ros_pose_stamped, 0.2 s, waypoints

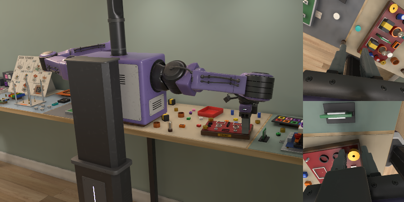R 393 -408 46, 0 0 -100, -99 -17 0, 35. L 385 289 182, 0 0 -100, 32 -95 0, 32. Base. Camera -993 -823 600, 80 53 -28, 53 -84 -5
right_pose: {position: {x: 0.3928, y: -0.4079, z: 0.0461}, orientation: {x: -0.766, y: 0.643, z: -0.001, w: 0.000}}
right_gripper: {position: 0.0351}
left_pose: {position: {x: 0.3848, y: 0.2890, z: 0.1825}, orientation: {x: -0.986, y: -0.164, z: 0.000, w: 0.001}}
left_gripper: {position: 0.0321}
base: {forward: 0.0000, left: 0.0000, turn_left: 0.000}

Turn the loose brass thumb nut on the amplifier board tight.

right_pose: {position: {x: 0.3930, y: -0.4074, z: 0.0465}, orientation: {x: -0.934, y: 0.357, z: -0.003, w: 0.001}}
left_pose: {position: {x: 0.3848, y: 0.2893, z: 0.1824}, orientation: {x: -0.986, y: -0.164, z: 0.000, w: 0.001}}
